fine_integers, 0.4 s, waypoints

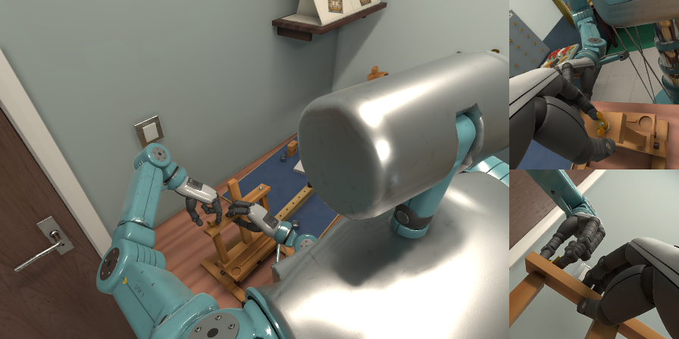R 463 48 1053, 79 49 -36, 33 14 93, 8, tips 15 36 124, 25 59 125, 7 59 125. L 464 121 1075, -14 2 -99, 50 86 -5, 18, tips 15 -24 125, 15 -70 126, 6 -43 74. Base. Camera -80 253 1696, 68 -36 -64, -50 -86 -6
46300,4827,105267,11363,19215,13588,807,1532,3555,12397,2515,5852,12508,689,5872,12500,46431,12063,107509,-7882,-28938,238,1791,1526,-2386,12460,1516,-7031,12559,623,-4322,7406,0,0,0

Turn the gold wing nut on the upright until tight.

46254,4820,104577,11390,19377,13447,0,1655,6130,11337,2133,4338,11900,510,3973,11497,45725,12645,107555,-7908,-29016,281,1792,1519,-2334,12462,1513,-6957,12554,615,-4333,7337,-1,-17,0
